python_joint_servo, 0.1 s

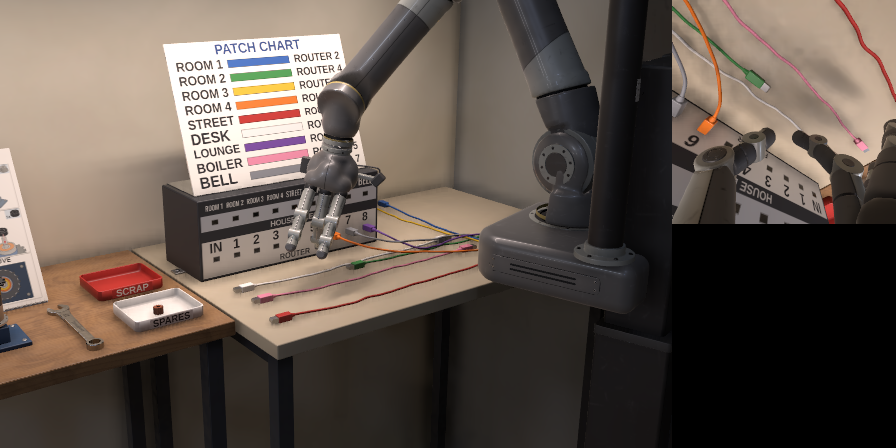R joints 9 20 25 123 -21 36 -100, 524 120 79, 14 8 -99, -42 91 2, 22, tips 0 -24 176, 30 124 157, 0 21 178, -30 124 158. Torso joints 773. Base. Camera -509 1373 604, 60 -75 -29, -78 -62 0
arm.servo_j([0.164, 0.352, 0.439, 2.140, -0.360, 0.621, -1.752])
arm.gripper.move(0.022)
arm.move_thumb(0.000, -0.024, 0.176)
arm.move_index(0.030, 0.124, 0.157)
arm.move_middle(0.000, 0.021, 0.178)
arm.move_ring(-0.030, 0.124, 0.158)
torso.move(0.773)
base.move(0.000, 0.000, 0.000)

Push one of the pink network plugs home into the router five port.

arm.servo_j([0.137, 0.398, 0.521, 2.087, -0.411, 0.687, -1.922])
arm.gripper.move(0.021)
arm.move_ring(-0.030, 0.125, 0.157)
